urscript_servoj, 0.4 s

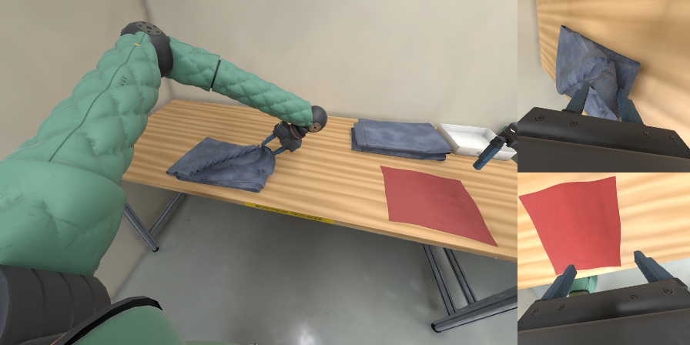R joints 94 67 -87 103 -87 96 -149, 748 -460 983, 0 0 -100, 10 -100 0, 105. L joints 106 28 -121 100 87 -108 73, 762 211 877, -7 71 -70, 7 -70 -71, 50. Torso joints 571. Base. Head 20 42. Camera 142 26 1336, 69 26 -67, 34 -94 -1
servoj([1.6491, 1.1628, -1.5217, 1.8009, -1.5204, 1.6812, -2.5995]) # right
rq_move(12) # right
servoj([1.8493, 0.4840, -2.1187, 1.7510, 1.5138, -1.8832, 1.2761]) # left
rq_move(139) # left
set_torso([0.571])
set_base([0.000, 0.000, 0.0000])
set_head([0.3507, 0.7315])

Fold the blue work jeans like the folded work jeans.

servoj([1.6489, 1.1626, -1.5219, 1.8017, -1.5208, 1.6810, -2.5987]) # right
servoj([1.8213, 0.4707, -2.0260, 1.7342, 1.5703, -1.7737, 1.2979]) # left
set_base([0.000, 0.000, -0.0001])
